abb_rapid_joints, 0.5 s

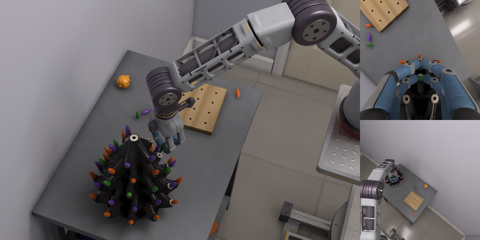R joints -36 40 81 -3 63 -111, 802 359 188, -4 -8 -100, -85 53 -1, 0, tips 18 -6 146, 18 7 146, -18 13 147, -18 -12 147. Torso joints 385. Camera 486 1271 1545, 18 -58 -79, -93 -35 4
MoveAbsJ [-36.1,40.4,81.4,-2.7,63.2,-110.9], vmax, fine, tool0;
g_MoveTo 0.0;
Set_thumb [18.4,-5.6,146.4];
Set_index [18.4,7.3,146.2];
Set_middle [-18.4,12.6,146.9];
Set_ring [-18.4,-12.2,147.2];
Set_torso [385.4];

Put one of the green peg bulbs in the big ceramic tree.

MoveAbsJ [-36.2,41.3,80.9,-2.7,62.8,-110.8], vmax, fine, tool0;
Set_thumb [18.4,-3.3,145.3];
Set_index [18.4,3.8,144.9];
Set_middle [-18.4,6.3,144.7];
Set_ring [-18.4,-5.2,144.8];
